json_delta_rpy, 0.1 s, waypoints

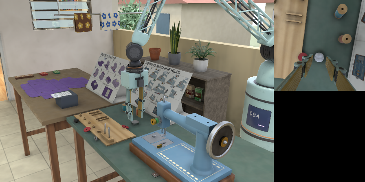R 653 -384 59, -1 0 -100, -100 0 1, 50. Base. Camera 1348 634 610, -54 -78 -32, -82 57 -1

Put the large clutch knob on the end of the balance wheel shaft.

{"arm": {"position": {"x": -0.6, "y": 0.5, "z": -1.6}, "rotation": {"roll": -0.9, "pitch": -0.8, "yaw": -0.3}}, "base": {"forward": 0.0, "left": 0.0, "turn_left": -0.1}}
